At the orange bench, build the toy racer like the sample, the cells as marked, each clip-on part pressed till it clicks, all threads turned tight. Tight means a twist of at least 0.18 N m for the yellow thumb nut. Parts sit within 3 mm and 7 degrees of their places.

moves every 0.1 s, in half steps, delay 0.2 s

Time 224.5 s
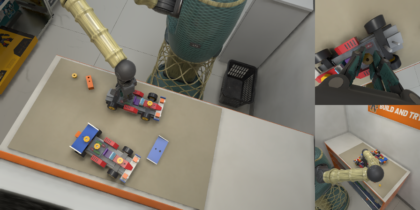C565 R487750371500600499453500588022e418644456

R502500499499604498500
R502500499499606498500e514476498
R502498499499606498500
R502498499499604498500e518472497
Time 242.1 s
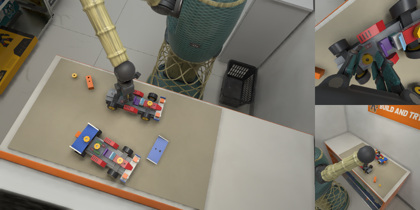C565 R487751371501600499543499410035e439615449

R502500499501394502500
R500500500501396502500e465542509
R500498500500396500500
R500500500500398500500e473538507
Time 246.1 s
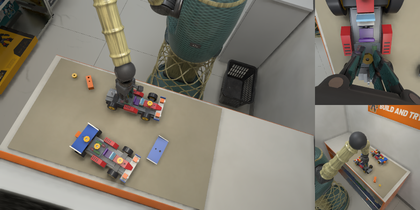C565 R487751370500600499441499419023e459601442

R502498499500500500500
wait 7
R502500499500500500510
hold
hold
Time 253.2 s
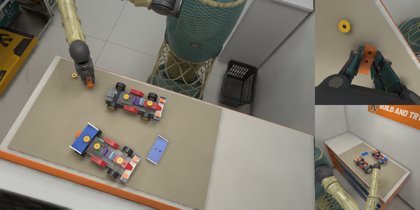C565 R436758398500600500597500524028e404704514

R511442493500562500500
R516446490500562500500
R520450488500558500500
R525458485500554500500
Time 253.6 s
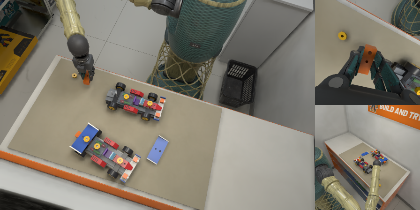C565 R438746397500600500598500480028e403700512

R528466482500552500500
R532474479499550498500e500454469
R535480478499552498500e500456469
R541486474500554500500e502448460
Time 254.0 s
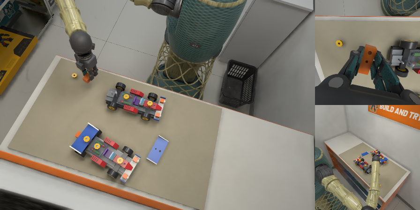C565 R443737393499600501582501442028e403690507

R546490471500560500500e504440455
R551496467500564500500
R555498466499568498500
R555500466498570499500
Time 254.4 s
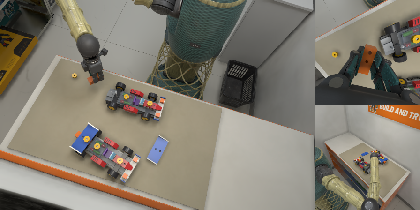C565 R452735387500600502549501413028e403678498

R553502465498570501500
R549506468500564500500e514452444
R544508471499556498500e516452452
R532510479498542499500e516458467
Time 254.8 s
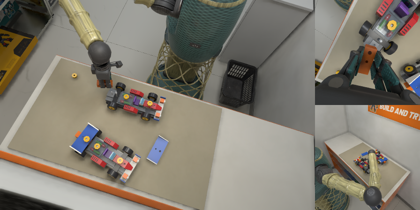C565 R464735380500600502499502400028e407662485

R520506488498524499500
R509502495499512498500
R501500498500504500500
hold
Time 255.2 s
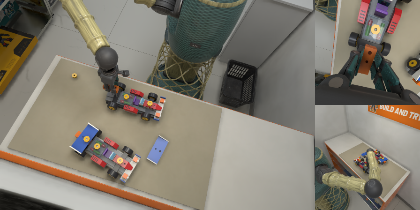C565 R470737376501600501472501404028e410654477

hold
R501500502
R501504502498498501500
R500508500
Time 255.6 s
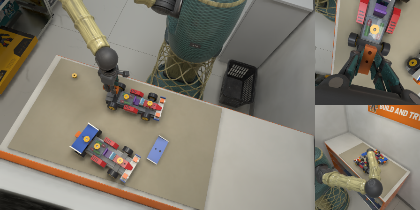C565 R470737376501600501471501404028e410653476

R500510500499500502500
R502510499
R502508499
R502508499
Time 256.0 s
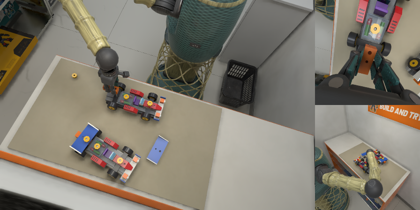C565 R470739376500600500472500404028e410654476

R500510500
R501510502
R502510501
R502510499
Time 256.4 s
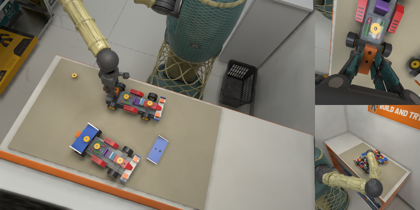C565 R470742376500600500472500404028e410654475

R502510499
R502510499
R500510500
R500510500
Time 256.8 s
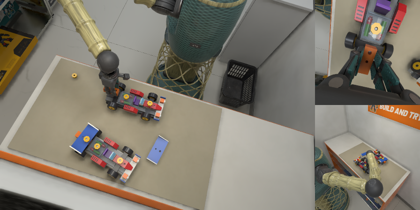C565 R470744376500600500472500404028e410655475

R502508499
R502508501
R502510501
R500510500e496510499
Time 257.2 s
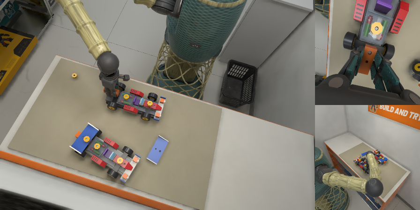C565 R470746376500600500472500404028e410655474

R500510500
R502510499
R502510499
R502510499
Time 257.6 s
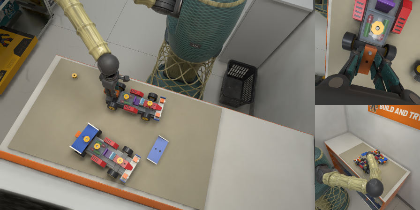C565 R470748376500600500472500404028e409656474

R501508502
R501508502
hold
R502502499
